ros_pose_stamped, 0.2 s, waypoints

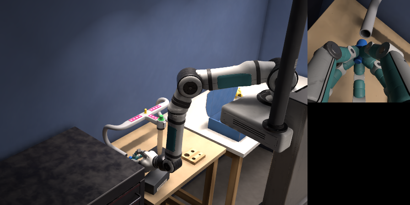R 559 322 83, 91 12 -41, -1 -96 -29, 8, tips 0 -12 146, 12 -3 145, 7 9 146, -6 10 146, -12 -4 146. Base. Camera -636 1321 1251, 65 -60 -47, -66 -75 4
pose: {position: {x: 0.5593, y: 0.3220, z: 0.0831}, orientation: {x: -0.835, y: 0.082, z: -0.530, w: 0.121}}
gripper: {position: 0.0077}
thumb: {thumb_x: 0.0000, thumb_y: -0.0122, thumb_z: 0.1456}
index: {index_x: 0.0121, index_y: -0.0029, index_z: 0.1452}
middle: {middle_x: 0.0068, middle_y: 0.0090, middle_z: 0.1460}
ring: {ring_x: -0.0064, ring_y: 0.0103, ring_z: 0.1461}
little: {little_x: -0.0123, little_y: -0.0036, little_z: 0.1457}
base: {forward: 0.0000, left: 0.0000, turn_left: 0.000}

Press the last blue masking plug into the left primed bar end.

pose: {position: {x: 0.5633, y: 0.3223, z: 0.0829}, orientation: {x: -0.835, y: 0.081, z: -0.530, w: 0.120}}
gripper: {position: 0.0000}
thumb: {thumb_x: 0.0020, thumb_y: -0.0003, thumb_z: 0.1385}
index: {index_x: -0.0058, index_y: 0.0039, index_z: 0.1333}
middle: {middle_x: -0.0023, middle_y: -0.0030, middle_z: 0.1369}
ring: {ring_x: 0.0044, ring_y: -0.0041, ring_z: 0.1350}
little: {little_x: 0.0037, little_y: 0.0010, little_z: 0.1361}
base: {forward: 0.0001, left: 0.0000, turn_left: 0.000}
